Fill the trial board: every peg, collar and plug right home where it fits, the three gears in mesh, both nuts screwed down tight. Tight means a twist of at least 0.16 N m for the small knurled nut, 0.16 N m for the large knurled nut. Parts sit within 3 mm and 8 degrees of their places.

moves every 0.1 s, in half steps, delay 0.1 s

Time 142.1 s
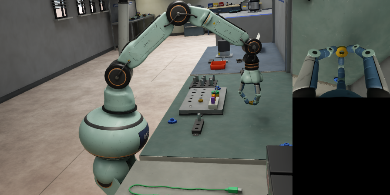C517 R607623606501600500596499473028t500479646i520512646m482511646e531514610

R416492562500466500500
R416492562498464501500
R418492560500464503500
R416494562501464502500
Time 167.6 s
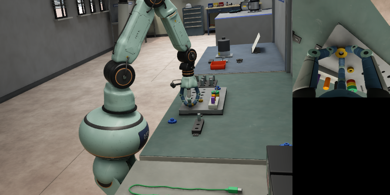C517 R546635652500600500546500589028t500479646i518510646m480513646e509498628

R504498495497608500500
R502500496497610500500
R502500496500610500500
R501498494500610500500
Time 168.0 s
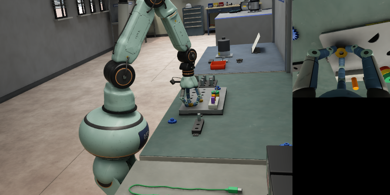C517 R546635652500600500593500537028t500478646i519510646m481513646e509498628

R501498494497610500500
R501500494497608500500i479492489m513485492
R500500493500608500500
R498498494500610500500
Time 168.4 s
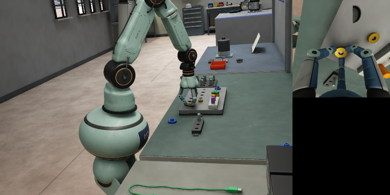C517 R546636652500600500590500457028t500478646i519509646m481512646e509498628

R498498494498610501500
R496500495497610500500
R496500495497608500500
R496498495498608501500
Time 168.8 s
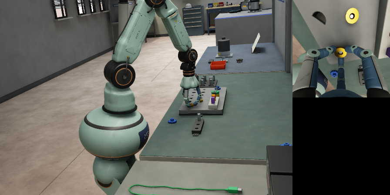C517 R546636652500600500530500405028t500477647i518509646m480511646e509498628

R496500498500612500500
R496500498499606498500
R496498498497592500500
R497498500498572501500
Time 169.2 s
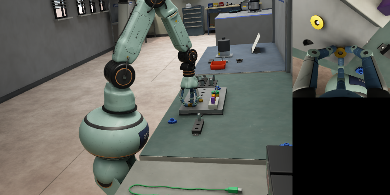C517 R546636652500600500452501412028t500477647i517510646m479511646e509498628

R497500500500540500500
Rt500517493i482491490m516487491
hold
R498498501498500501500
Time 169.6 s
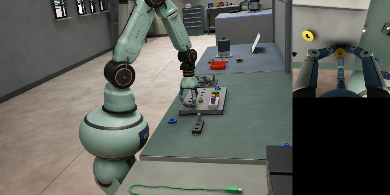C517 R546636652500600500432501427028t500477647i517510646m479511646e509498628

hold
hold
R497498500500490500500t500512495i487492493m513490494
R497500500500474500500t500504498i495497498m504496498
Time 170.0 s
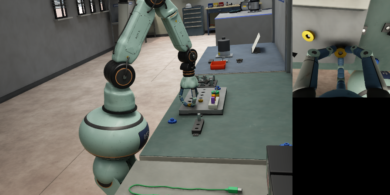C517 R546636652500600500432500427028t500477647i517510646m479511646e509498628

R497500500500442500500t500499500i501500500m499501500
R498498501500410500500t500497500i503502500m498502500
R498500501501394502500t500496500i504502500m496503500
R498500501501392502500
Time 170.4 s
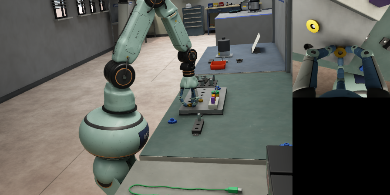C517 R546635652500600500475500403033t500474647i519512646m477511647e509498628

R499500498500394500500m499501500
R499500498500394500500i503502500
R500500500501392502500m501501500
R501500502501394502500
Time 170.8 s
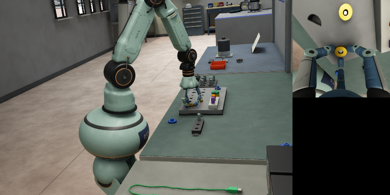C517 R546635652500600500553500415039t500472647i522513646m475513647e509498628

R500500500500396500500i502501500
R500500500500394500500
R500500500501394502500
R500500500501394502500
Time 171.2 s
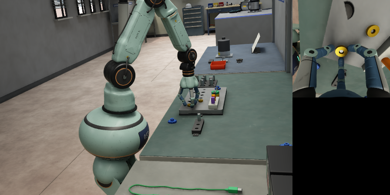C517 R546635652500600500599500488041t500472647i524514646m475514647e509498628

R500500500503396500500
R500500500503394500500
R500500500500392500500
R500500500500394500500
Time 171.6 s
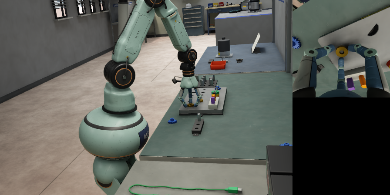C517 R546635652500600500578500563041t500472647i525514646m475514647e509498628

R500500500500394500500
R500500500500394500500
R500500500500394500500
R500500500501396502500
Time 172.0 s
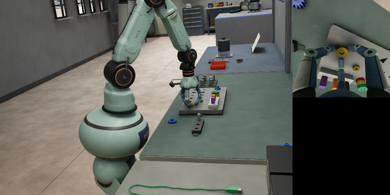C517 R546635652500600500519500598041t500472647i525514646m475514647e509498628

R500500500501394502500
R500500500500392500500
R500500500500394500500
R500500500501396502500
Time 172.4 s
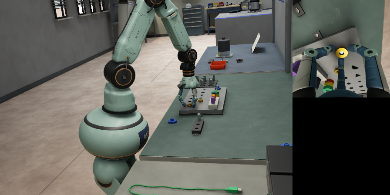C517 R546635652500600500435500576041t500472647i525514646m475514647e509498628

R500500500501394502500
R500500500502394499500
R500500500502392499500
R500500500500398500500t500506500i496498500m504498500
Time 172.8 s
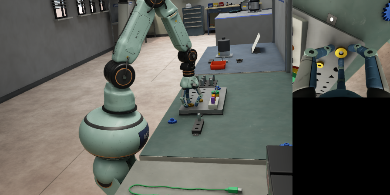C517 R546635652500600500401500516041t500472647i525514646m475514647e509498628

R500500500500418500500
R500500500501440502500t500506500i496498500m504498500
R500500500501468502500t500501500i496498500m505497500
R499500498500490500500i496498500m501500500
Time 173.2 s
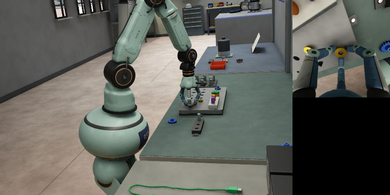C517 R546635652500600500408500461032t500476647i520512646m478512647e509498628

R499500498i496497500
Rt500501499i496497500
R500500500500504500500t500507498i495497498m508496497
R500500500500522500500t500516494i485491492m519489491
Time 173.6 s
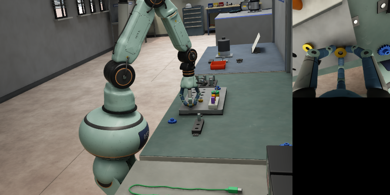C517 R546635652500600500408500461031t500476647i518510647m478512647e509498628

R500500500500546500500t500521490i478487486m526485485
R500500500500574500500i478488486
R500500500499592498500t500520490i477488485m524484485
R500500500499600498500t500521490i475487484m525483484
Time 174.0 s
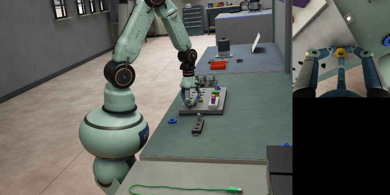C517 R546636652500600500400500501027t500478646i517510646m480512647e509498628

R500500500500604500500t500523488i473485482m528481481
R502498499500604500500t500525486i470483479m531480478
R502498499498604501500t500526486i470483478m532479477
R502500499498602501500
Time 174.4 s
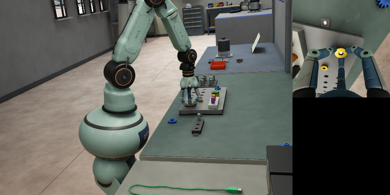C517 R546636652500600500437500578027t500479646i517511646m480512647e509498628

R502500499499602498500
R502498499499604498500
R503498498498602501500
R503498498498602501500
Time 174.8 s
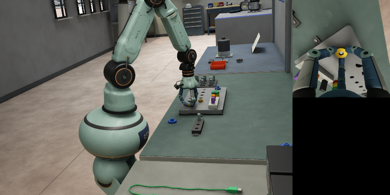C517 R546636652500600500500500600027t500479646i517511646m481513647e509498628

R503498498499602498500
R502498496499604498500
R502498496500602500500i468483477m530477477
R502500496498604501500
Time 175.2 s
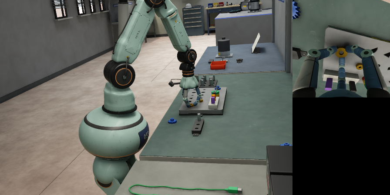C517 R546636652500600500569499572027t500479646i519510646m482513646e509498628

R502498496498604501500
R502498496497604500500i467484477m528477478
R501500494499604498500
R501498494500604500500
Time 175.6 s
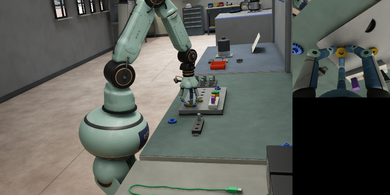C517 R546636652500600500600500503027t500479646i519510646m482512646e509498628

R501498494498606501500i466485476
R499500496498606501500
R499498496499598498500
R498498494499580498500
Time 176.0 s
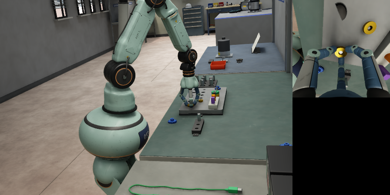C517 R546636652500600500573500431027t500478647i517510646m481511646e509498628

R496498495498564501500
R498498497498556501500
R498498497500552500500
R498498497500552500500
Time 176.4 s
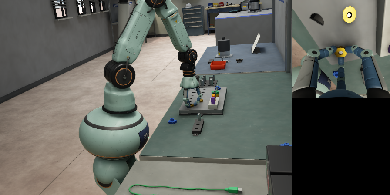C517 R546636652500600500528500404027t500478647i518510646m481511646e509498628

R498498497500554500500
R498498497498554501500
R498498497498550501500i466487477m528476478
R498498497500540500500
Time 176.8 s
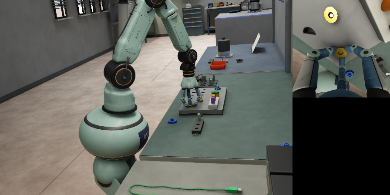C517 R546636652500600500490500401026t500478646i519506645m483514646e509498628

R498498497499526498500i465491477m525473478
R500500500500488500500i465493478m525472478
hold
hold
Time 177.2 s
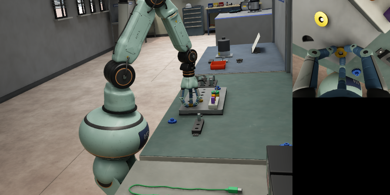C517 R547636652500600501488501401026t500478646i518507645m482513646e510498628

hold
Ri466492478m526472477
R497498500t500514494i482493491m516487491
R497498500497500500500t500501500i500499500m501500500
R497498500t500498500i502501500m498501500
Rt500496500i503503500m496501500
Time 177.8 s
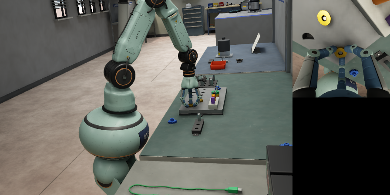C517 R546636652500600500489500401029t500477647i519507646m481515647e509498629

Rt500494500i505505500m494502500
Rt500494499i506507500m495501500
Rt500497500i504505501m497500500
hold
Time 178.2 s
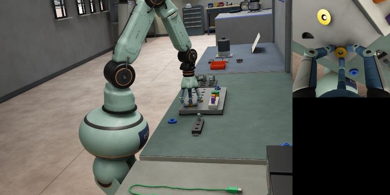C517 R546636652500600499489499401042t500470647i525513646m475516647e509498629

R500498500
R500492500
R502480499
R504470495t500506500i495497500m504497500
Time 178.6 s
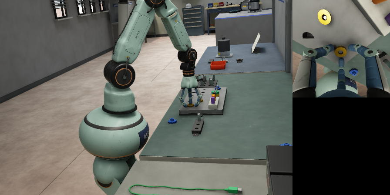C517 R546634652500600499489499401043t500470647i526515647m475515647e508497628

R509464483
R519464465t500505500i495497500m504497500
R533476445t500504498i495497498m505497498
R546490425t500511496i487492494m513492494
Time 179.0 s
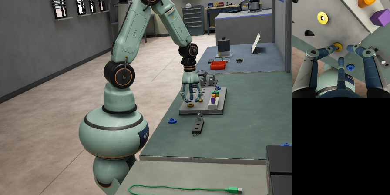C517 R549627646500600500489500401032t500476647i521512647m479512647e504494623

R552500413t500501500i499500500m501499500
R554504409500500500500t500497502i503502502
R555506408
R555506408m497502501
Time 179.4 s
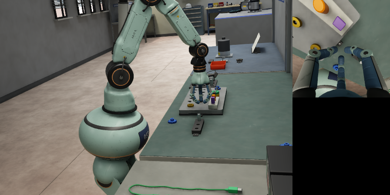C517 R562627625500600500489500401027t500478647i519511646m481511646e509497616

R555506408
R554506406
R554506406
R554506409
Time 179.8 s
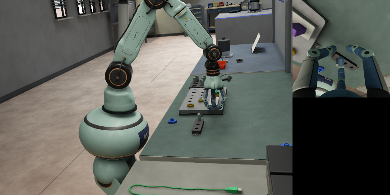C517 R572628606500600500489500401030t500477647i520511647m480511646e516501608

R555506408
R555506408
R554506409
R556506405
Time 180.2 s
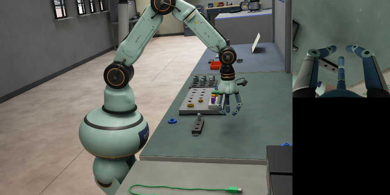C517 R585630583499600500489500401030t500477647i520511647m480512646e523508599

R555506408
R555506408
R554506409
R555506408
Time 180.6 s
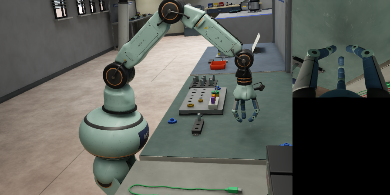C517 R597631563499600500489500401030t500477647i520511647m480512646e531519589

R555506408
R556506405
R554506406
R555506410
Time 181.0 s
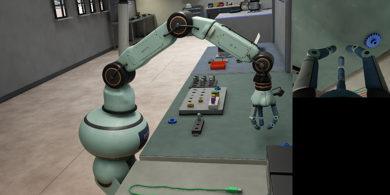C517 R609632542499600500489499401030t500477647i520511647m480512646e538535579

R551510418500500497500
R542512430
R528514454
R516514475
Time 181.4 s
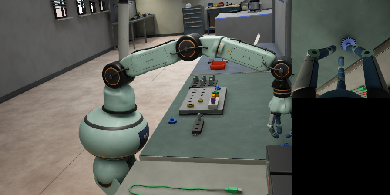C517 R617634528500600500489500401030t500477647i520511647m480512646e543558570

R510508490
R505504496
hold
hold
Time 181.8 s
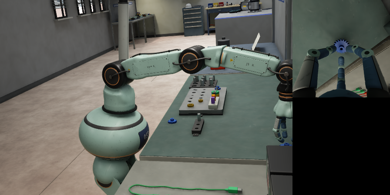C517 R618636526500600500489500401030t500477647i520511647m480512646e543563569

hold
R499504498
R498508497
R496512495
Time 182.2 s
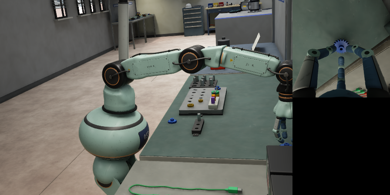C517 R618637526500600500489500401030t500477647i520511647m480512646e543562569

R498518497
R497520500
R498516501t500506500i496497500m504498500
R500508500
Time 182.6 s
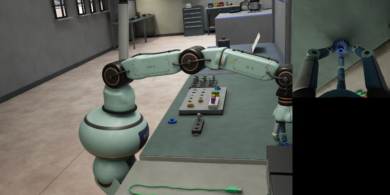C517 R617640525500600500489500401028t500478647i519511647m481511646e543563569

R502506499t500506500i495497500
Rt500506500i495497500m504498500
Rt500506500i495497500m504498501
Rt500501499i499500499m504498500
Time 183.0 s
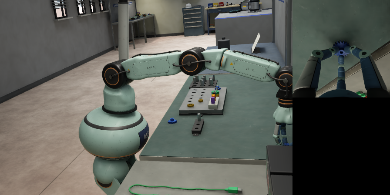C517 R617641525500600500489500401016t500485648i514509648m485509647e543564569

Rm505497500
Ri500499499m503498500
Rt500507498i493495497m504497497
Rt500511496i488493495m508495495
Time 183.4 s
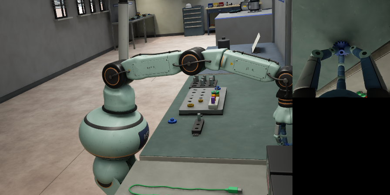C517 R617641525500600500489500401015t500485647i515509647m488507647e543564569

Rt500511496i487493494m508495495
Rm509495495
Ri489492494
hold
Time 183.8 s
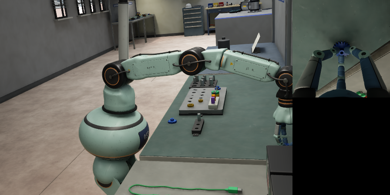C517 R617641525500600500489500401013t500487647i513509647m488507647e543564569

hold
R500496500
R498492501
R498482504
R499474511500498500500
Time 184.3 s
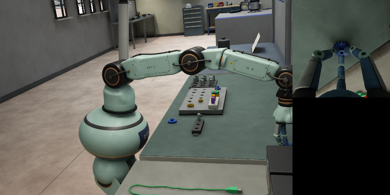C517 R617640525500600500489500401013t500487647i513509647m488507646e543562569

R497468532500496500500
R491466557500494500500
R486474581500492500500i489491494m510495495
R483484596501490502500
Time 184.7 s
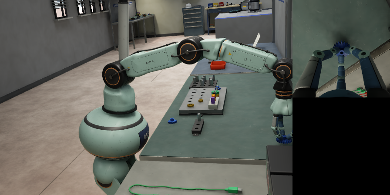C517 R616633537501600499493500400013t500487647i513509647m488507646e541545576

R483488603501490502500
R486490607500488500500i488491493m511495494
R483492606500488500500t500511495i487490492m512494493
R483490609501490502500t500510495i488491493m511494494
